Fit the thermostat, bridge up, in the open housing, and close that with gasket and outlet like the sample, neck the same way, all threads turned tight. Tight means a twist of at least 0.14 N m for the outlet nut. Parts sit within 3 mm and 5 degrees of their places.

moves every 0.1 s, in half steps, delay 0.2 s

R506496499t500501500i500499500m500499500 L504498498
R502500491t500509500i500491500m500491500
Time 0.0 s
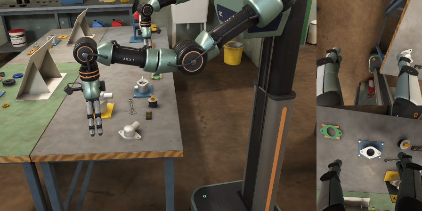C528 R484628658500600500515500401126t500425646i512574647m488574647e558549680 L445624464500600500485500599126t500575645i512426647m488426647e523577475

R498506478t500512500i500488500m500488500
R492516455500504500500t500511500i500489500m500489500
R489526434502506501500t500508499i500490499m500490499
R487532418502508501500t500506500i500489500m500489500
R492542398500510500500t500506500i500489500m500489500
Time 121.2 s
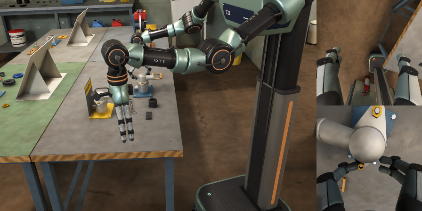C528 R471670664500600500406500467042t500468630i512528631m488528630e547590658 L468623453500600500472500596126t500575645i512426647m488426647e543577475

R511494493
R514492521t500504499
R506492543t500501500
R484496539
R465502518
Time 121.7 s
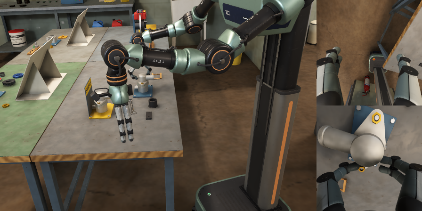C528 R471669666500600500406500467039t500471629i512528631m488528630e548588660 L467624453500600500472500596126t500575645i512426647m488426647e543577475

R471504495
R490502484
R509498489
R522498495
R526498493
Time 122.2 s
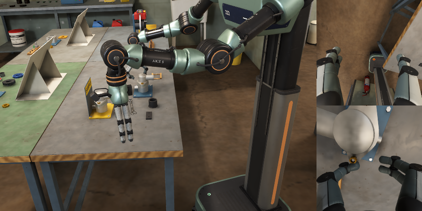C528 R466670667500600500406500467039t500471630i512528631m488528630e543589656 L467624453500600500472500596126t500575645i512426647m488426647e543577475

R525498484t500498500
R516496477
R508498473
R500498474
R496498479t500502500
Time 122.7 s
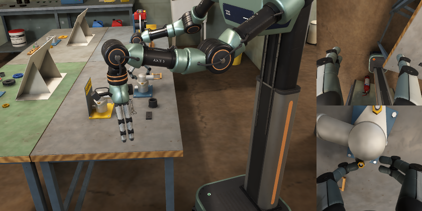C528 R471670665500600500406500467042t500469630i512528631m488528630e547590658 L468623453500600500472500596126t500575645i512426647m488426647e543577475

R503496484t500503500
R511492493t500504500
R513492518
R507492542
R486496540t500500499
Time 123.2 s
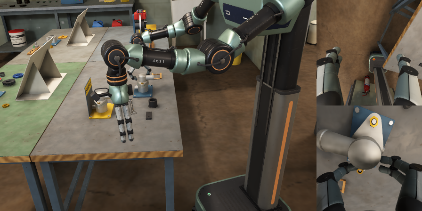C528 R471669663500600500406500467040t500471630i512528631m488528630e548590659 L467624453500600500472500596126t500575645i512426647m488426647e543577475

R465500521
R470504496t500499500
R488502486
R510500488
R522498495
